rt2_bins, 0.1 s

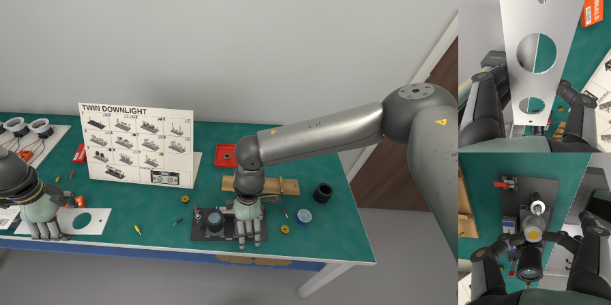R 436 -46 870, 0 0 -100, -99 -17 0, 25, tips 0 -24 129, 23 78 145, 0 19 130, -23 78 145. L 388 438 962, -1 0 -100, 100 0 -1, 48, tips 0 37 144, 23 -28 146, 0 -28 146, -23 -29 146. Base. Head 0 48. Camera 134 2 1530, 67 0 -74, 0 -100 0

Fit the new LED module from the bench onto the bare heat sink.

0 128 128 126 128 128 128 234 128 128 128 128 128 128 128 128 128 128 128 128 128 128 128 128 128 128 189 128 128 128 128 128 128 128 128 128 128 128 128 128 128 128 128 128
